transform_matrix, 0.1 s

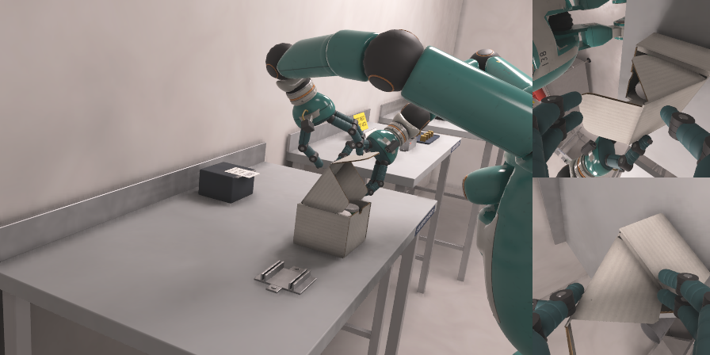R 450 -129 1006, 48 63 -61, -59 -29 -76, 77, tips 0 -48 146, 12 46 147, -12 46 146. L 462 -2 1085, -50 -35 -79, 86 -8 -50, 82, tips 0 50 145, 12 -49 146, -12 -49 147. Base. Camera 227 1154 1355, 31 -91 -28, -93 -35 9
right matrix: 0.653 -0.585 0.481 0.450 -0.723 -0.292 0.626 -0.129 -0.226 -0.756 -0.614 1.006; gripper: 0.077; thumb: 0.000 -0.048 0.146; index: 0.012 0.046 0.147; middle: -0.012 0.046 0.146
left matrix: -0.116 0.860 -0.497 0.462 0.933 -0.078 -0.352 -0.002 -0.342 -0.504 -0.793 1.085; gripper: 0.082; thumb: 0.000 0.050 0.145; index: 0.012 -0.049 0.146; middle: -0.012 -0.049 0.147
base: 0.000 0.000 0.000

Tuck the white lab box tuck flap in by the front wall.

right matrix: 0.654 -0.584 0.481 0.450 -0.722 -0.292 0.627 -0.129 -0.226 -0.757 -0.613 1.006; gripper: 0.076; thumb: 0.000 -0.046 0.146; index: 0.012 0.047 0.147; middle: -0.012 0.047 0.146
left matrix: -0.153 0.826 -0.542 0.454 0.939 -0.050 -0.342 -0.037 -0.309 -0.561 -0.768 1.084; thumb: 0.000 0.051 0.145
